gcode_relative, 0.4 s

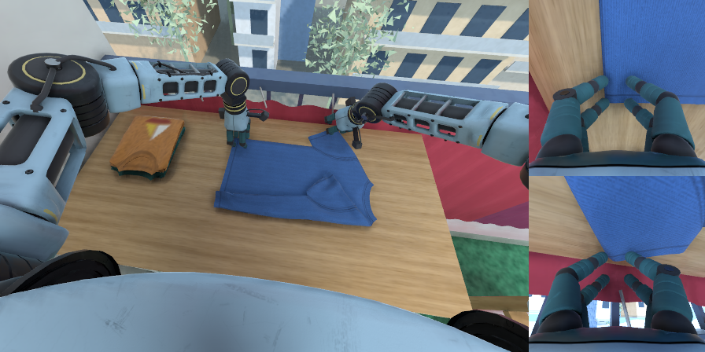R 643 -160 31, 48 14 -87, -30 96 0, 22, tips 18 -19 131, 19 18 131, -19 18 131, -19 -19 131. L 551 149 21, 0 0 -100, -100 -1 0, 22, tips 18 19 131, 19 -19 131, -19 -19 131, -19 19 131. Base. Head 8 60. Camera 121 9 561, 49 7 -87, 14 -99 0

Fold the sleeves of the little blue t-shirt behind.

T1 G91 G1 X1.4 Y-0.1 Z-3.2 A0.0 B0.0 C0.0 S21.5
T2 G91 G1 X-0.1 Y-0.5 Z-3.2
